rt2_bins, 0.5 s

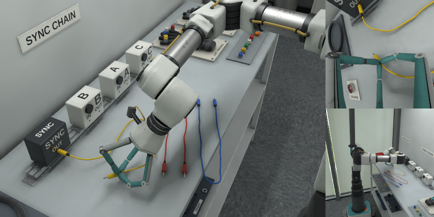R 498 199 18, 41 39 -83, -60 -57 -56, 4, tips 0 -7 165, 9 4 167, -8 3 167. Base. Camera 90 590 714, 42 -64 -64, -83 -55 0

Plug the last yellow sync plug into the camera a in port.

0 164 46 144 139 116 84 255 128 128 128 128 128 128 128 128 128 128 128 128
